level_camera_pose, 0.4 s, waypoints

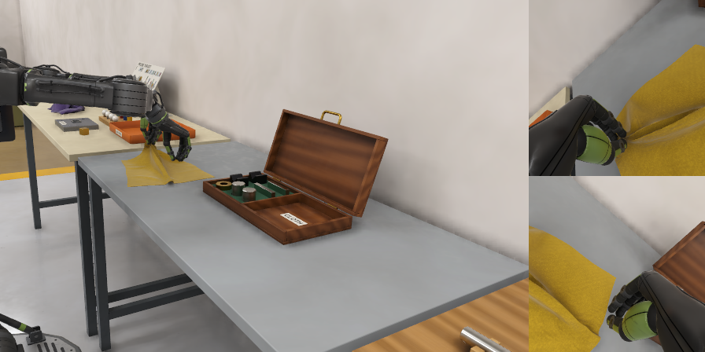R -275 435 1597, 0 100 -1, 85 0 52, 2, tips 15 39 124, 21 55 125, 4 56 125, -12 56 121, -28 58 109. L -401 435 1807, -1 100 -1, -85 -1 -52, 0, tips 15 -39 124, 21 -53 126, 4 -53 125, -12 -47 122, -28 -50 109. Base. Camera 522, 1 29 96, 100 -4 0
R431609649500600499585500552002t500500500i500500500m500500500r500500500l500500500 L400609702499600499415499448000t500500500i500500500m500500500r500500500l500500500 B500500500

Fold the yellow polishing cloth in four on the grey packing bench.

Lt500499500i499503499m500501499l500501500 B500501500
